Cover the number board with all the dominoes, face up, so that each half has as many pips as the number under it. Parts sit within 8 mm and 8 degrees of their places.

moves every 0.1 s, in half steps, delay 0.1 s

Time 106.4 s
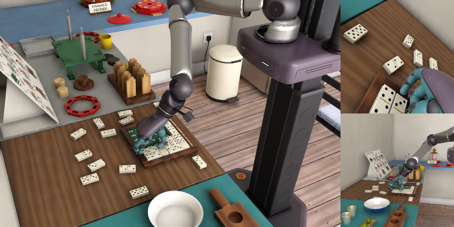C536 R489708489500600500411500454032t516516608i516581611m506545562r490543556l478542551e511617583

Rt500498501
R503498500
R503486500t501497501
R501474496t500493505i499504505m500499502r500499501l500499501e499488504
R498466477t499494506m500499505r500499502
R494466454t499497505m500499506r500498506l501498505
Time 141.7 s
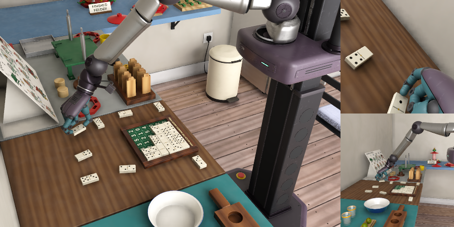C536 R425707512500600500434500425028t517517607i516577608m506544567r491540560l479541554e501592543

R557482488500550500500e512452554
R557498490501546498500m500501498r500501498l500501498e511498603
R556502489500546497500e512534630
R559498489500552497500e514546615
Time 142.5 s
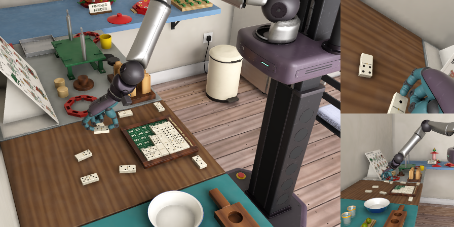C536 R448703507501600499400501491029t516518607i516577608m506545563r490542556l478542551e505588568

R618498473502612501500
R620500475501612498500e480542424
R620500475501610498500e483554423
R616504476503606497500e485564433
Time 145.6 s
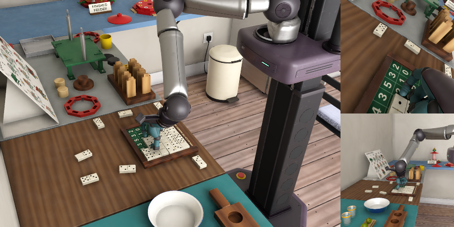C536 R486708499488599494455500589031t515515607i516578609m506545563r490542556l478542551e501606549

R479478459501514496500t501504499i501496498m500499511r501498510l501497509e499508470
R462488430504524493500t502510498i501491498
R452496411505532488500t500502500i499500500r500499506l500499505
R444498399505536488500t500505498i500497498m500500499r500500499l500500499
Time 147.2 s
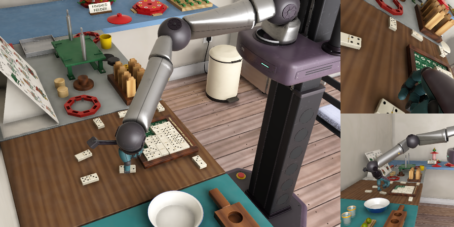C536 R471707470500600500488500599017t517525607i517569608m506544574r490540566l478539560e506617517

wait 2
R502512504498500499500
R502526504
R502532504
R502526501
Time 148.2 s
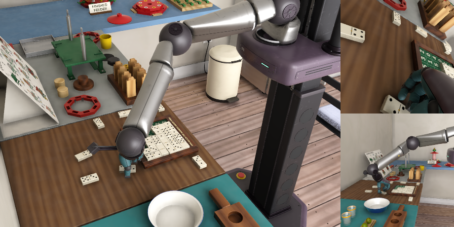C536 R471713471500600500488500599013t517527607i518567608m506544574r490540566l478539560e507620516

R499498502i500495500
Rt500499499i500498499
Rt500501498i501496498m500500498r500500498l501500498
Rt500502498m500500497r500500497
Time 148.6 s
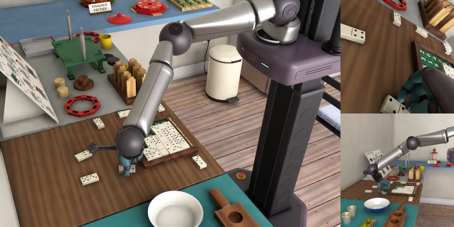C536 R470712471500600500488500599011t518528607i518564608m506544574r490540566l478539560e507620516

Rt500505498i500496498m500500497l501500497
R502494501t500505498i500495498m500500497r500500497
R500478503t500506498i501494498m500500497r500500497l500500497
R502456507500498500500i501493497m500500497r500500497
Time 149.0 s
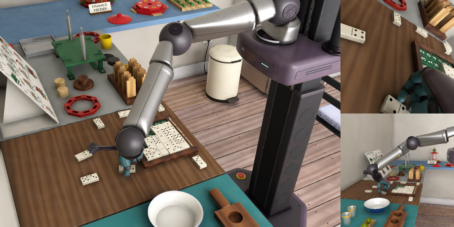C536 R471712470500600500488500599011t518528607i518564608m506544570r490540562l479539556e507620516

R511444527500494500500
R522444555500490500500t500506497m500500497r500501497l501501498
R537462590500486500500e472460609
R546480616500482500500
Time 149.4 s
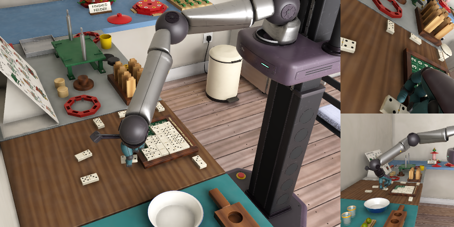C536 R473704476500600500484500599010t518528607i518564608m506544567r490540559l479540554e504614522

R554494633500478500500m500500497r499501498l500501498
R557498635500476500500
R558498637500476500500
R557500635501476498500m500501499r500501499l499501499e512466624
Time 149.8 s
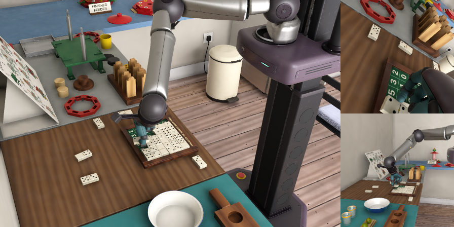C536 R481702498499600500471500596010t518528607i518564608m506544564r490541557l479541552e501607544

R557500635501478498500
R555502631501478498500
R550508615500480500500
R541516591500484500500
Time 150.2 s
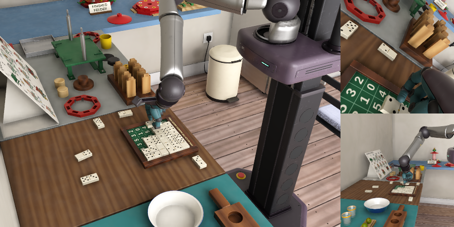C536 R490703520500600500459500591011t518528607i518564608m506545563r490542556l478542551e503601565

R525516554
hold
R503502505
hold
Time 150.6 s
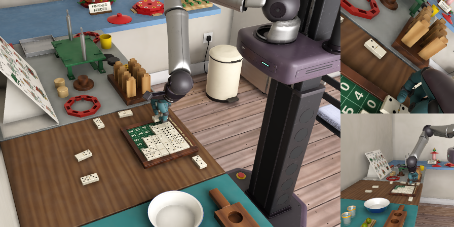C536 R494705530500600500454500589011t518529607i518564608m506545563r490542556l478542551e506598574

hold
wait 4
R503510497500498500500
R504518495500496500500
R505518494e495522496
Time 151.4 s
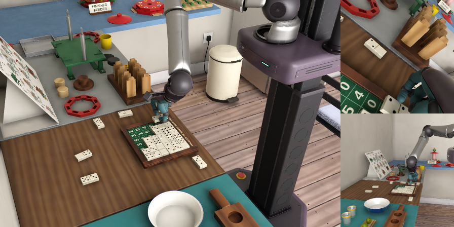C536 R495706530500600500453500589011t518529607i518564608m506545563r490542556l478542551e506598574

R507510495e498512496
R505506497e497512500
R504506498
R503504500
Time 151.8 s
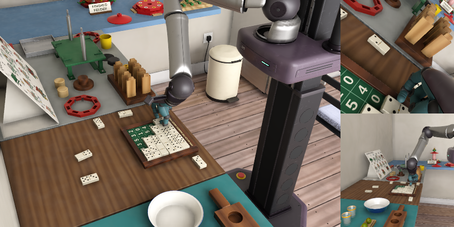C536 R495708529500600500452500588011t518529607i518564608m506545563r490542556l478542551e506601573

R504500501t500505498i501494498r500501500
Rt500502499i500498499
Rt500499500i500501500r500499500
Rt500497500i500503500r500499500
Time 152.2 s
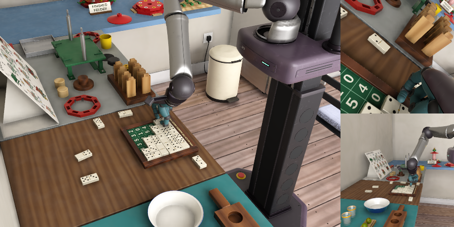C536 R496709529500600500452500588011t518529607i517564608m506545563r490543556l478542551e506601573

Rt500496501
Rt500497500
hold
hold
hold
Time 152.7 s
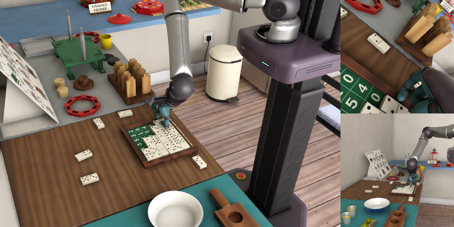C536 R496709529500600500452500588016t518525607i517567608m506545563r490542556l478542551e506601573

R502486501t499499500i499502499
R500474503501496498500
R500470516500476500500i500502500m500499503r500499502l501499502
R497476532500452500500m500499507r500499504l500499503
R495486553500420500500m500498507l501498506e531430557
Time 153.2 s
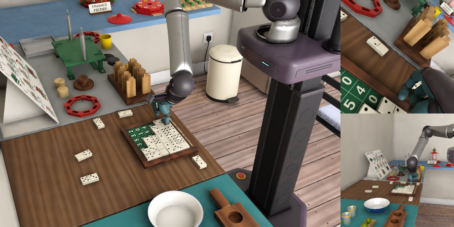C536 R496706529500600500449500586018t517524607i517569608m506544563r490542557l478542551e506598574

R492494569500396500500t500501500m500500506r500499506l500499504e547416578
R495498579500380500500m500500505l500500503e564412589
R496498580497374500500r500500504l500500502e580412595
R497498578497372500500r500500502e595424602
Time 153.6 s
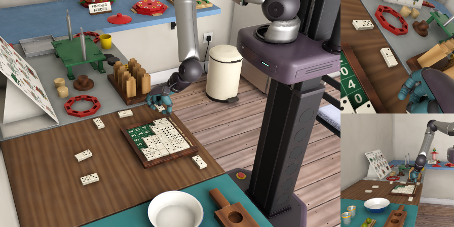C536 R494704540500600500412500548017t517525607i517569608m506543572r490540563l478540556e513585585

R497500578500374500500r500500502l501499502e605446608
R500512572500390500500l501500501
R503524559500412500500l501500501
R504524539500446500500
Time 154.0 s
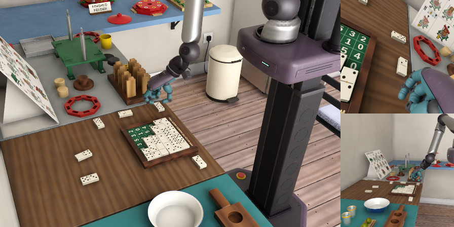C536 R493704552500600500403500477016t517525607i517569608m506543574r490540566l479539559e529575602

hold
hold
hold
hold
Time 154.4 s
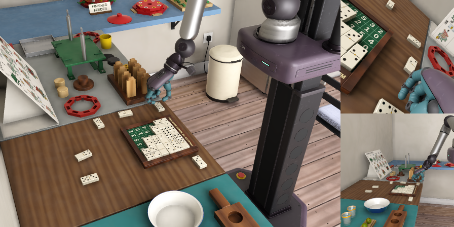C536 R493707557500600500411500454016t517525607i517569608m506543574r490540566l479539559e536578610

hold
hold
R500512500
R500524500
R502530501
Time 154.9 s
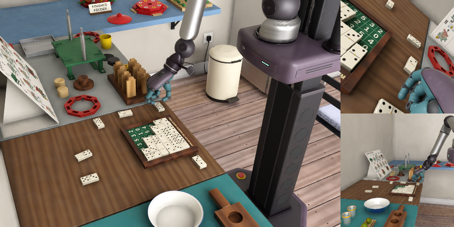C536 R493708557500600500411500455016t517525607i517569608m506543574r490540566l479539559e536579610

R502524501
R501514498
Rt500505500i500495500
hold
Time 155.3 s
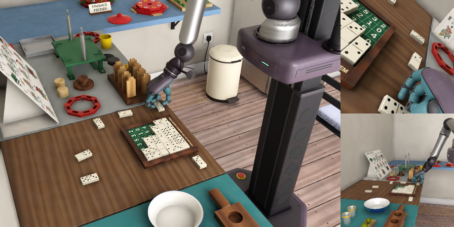C536 R493712558500600500411500455016t517525607i517569608m506543574r490540566l479539559e535583611

R503498497t501504500i501495500
Ri501495500
Rt500498499i500498499
Rt500501498i500497498m500500499r500500498l500500499
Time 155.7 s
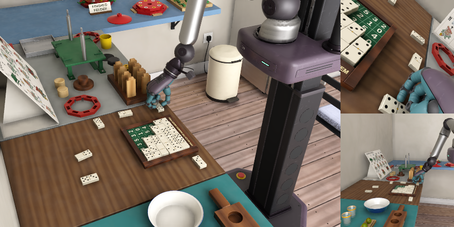C536 R493712557500600500411500455010t517528607i518564609m506543574r490540566l479539559e535583610

Rt500505497i501495497m500500497r500500497l500500497
hold
R503496500t500506498i501493498m500500497r500500497l501500498
R503478500m500500497r500500497l501501498
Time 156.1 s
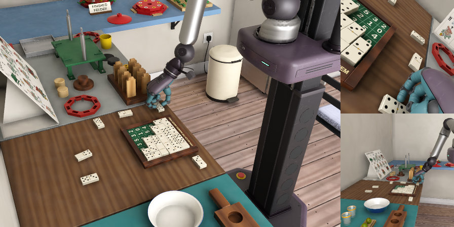C536 R493712557500600500411500455010t517528606i518564608m506543571r490540563l479540556e535583610

R501458496i501493497m500500497l501501498
R495444475m500500497r500500497l500500498
R491444445499500502500m500500497l500500498
R482462409m500500497r500501497l500500498
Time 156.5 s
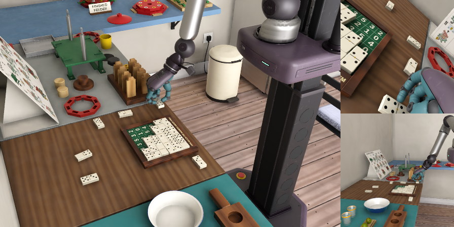C536 R493706555500600500411500455010t517528607i518564608m506543567r490540560l479540554e535578609

R478480383500502500500
R473494366m500501498l500501498e404494381
R472498362m500501498r499501499
R472498362
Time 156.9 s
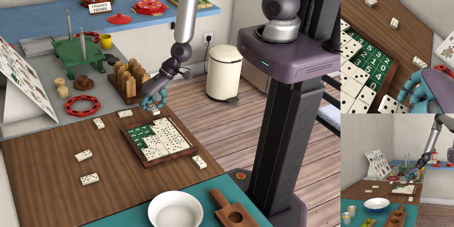C536 R488702536500600500410500455011t517528607i518564608m506544564r490541557l479541552e522573593

R472498362502502501500
R473498361m500501499r500501499
R473500363e455506372
R478508383499502502500e467516392
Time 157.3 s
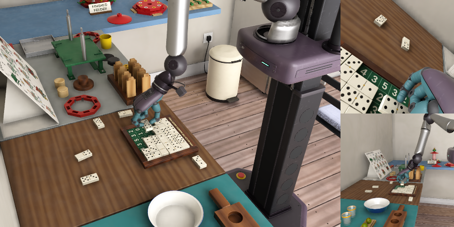C536 R483702512500600500410500456011t517528607i518564608m506545563r490542557l478541551e510573570

R483516408e475524417
R491516445e484520450
R496508473
hold
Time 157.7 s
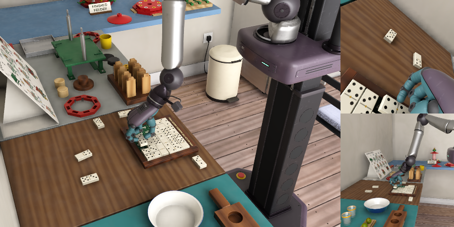C536 R480705497500600500410500457011t517528607i518564608m506545562r490542556l478541551e505575554

hold
hold
R500504503500498500500
R500510503501498498500
R501514506
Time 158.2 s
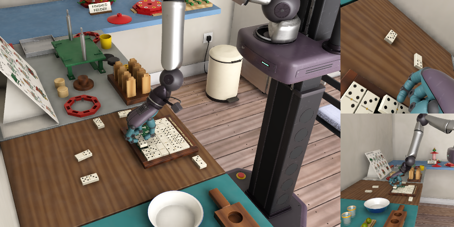C536 R480705496499600500410499457011t517528607i518564608m506545562r490542556l478541551e505576554

R502512501
R504508501
R508504496
R510506498
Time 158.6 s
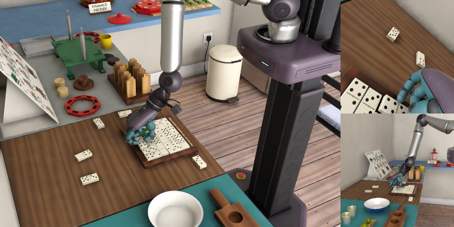C536 R480707497500600500410500456011t517528607i518564608m506545562r490542556l478541551e504578553

R507506498
R504506501
Rt500505498i501495498
R502500501t500502499i500498499
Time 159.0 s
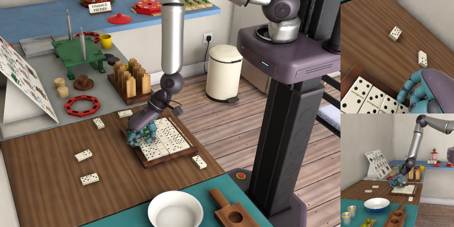C536 R481708496500600500410500456011t517528607i518564608m506545562r490542556l478541551e504579553

Rt500499500i500501500
Rt500496500i500503500
Ri500503500
hold
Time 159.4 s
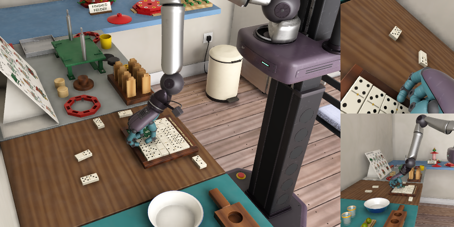C536 R481709496500600500410500456013t517527607i518565608m506545562r490542556l478541551e504579553

hold
hold
R502486501
R497472497t499494500i499507500m500499502r500499501l500499501
R481462482499500502500t497486506i498517507m500499505r500497503l501498503
